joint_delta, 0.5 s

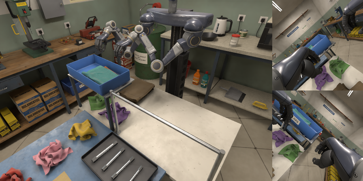R joints 64 43 -16 111 64 -100 -23, 445 -381 354, 36 11 -93, 88 28 37, 22, tips 15 28 125, 21 65 125, 4 65 125, -12 65 122, -27 68 109. L joints -36 57 -39 93 -18 -106 50, 432 -182 354, 37 -7 -93, -91 17 -38, 22, tips 15 -29 124, 21 -65 126, 4 -65 126, -13 -66 122, -28 -67 109. Torso joints 628. Base. Camera 1129 740 845, -55 -59 -58, -71 70 -5

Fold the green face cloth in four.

R499443482493482521437518t500491500i500509500m500509500r500510500l500509500 L517446491506497543510519t500510500i500491500m500491500r500491500l500491500 B500500500
